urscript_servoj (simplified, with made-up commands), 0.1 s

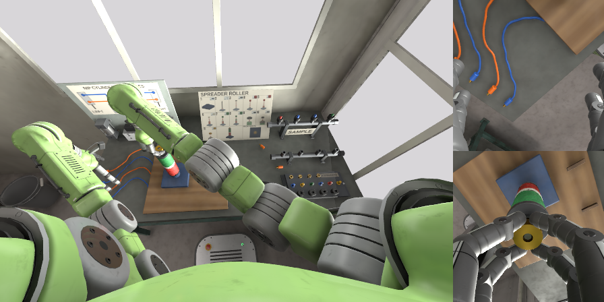R joints -48 45 42 15 46 -128 121, 480 248 293, 0 0 -100, 89 -46 0, 3, tips 19 -10 146, 18 9 146, -18 10 146, -18 -9 146. L joints 42 -14 82 45 124 148 121, 407 472 242, 4 -5 -100, -75 -66 0, 126, tips 18 74 147, 18 -74 147, -18 -74 147, -18 74 147. Torso joints 818. Base. Camera 103 -1 850, 53 -4 -85, -7 -100 0
right: servoj([-0.8380, 0.7863, 0.7406, 0.2667, 0.8071, -2.2419, 2.1202])
right: rq_move(250)
right: set_thumb([0.019, -0.010, 0.146])
right: set_index([0.018, 0.009, 0.146])
right: set_middle([-0.018, 0.010, 0.146])
right: set_ring([-0.018, -0.009, 0.146])
left: servoj([0.7352, -0.2502, 1.4295, 0.7887, 2.1618, 2.5793, 2.1035])
left: rq_move(0)
left: set_thumb([0.018, 0.074, 0.147])
left: set_index([0.018, -0.074, 0.147])
left: set_middle([-0.018, -0.074, 0.147])
left: set_ring([-0.018, 0.074, 0.147])
set_torso([0.818])
set_base([0.000, 0.000, 0.0000])

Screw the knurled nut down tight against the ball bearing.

right: servoj([-0.8389, 0.7804, 0.7504, 0.2600, 0.8024, -2.2367, 2.5886])
right: rq_move(251)
right: set_index([0.018, 0.008, 0.146])
right: set_middle([-0.018, 0.008, 0.145])
right: set_ring([-0.018, -0.008, 0.146])
left: servoj([0.7355, -0.2499, 1.4251, 0.7918, 2.1646, 2.5765, 2.1058])
set_torso([0.819])
set_base([0.000, 0.000, -0.0003])
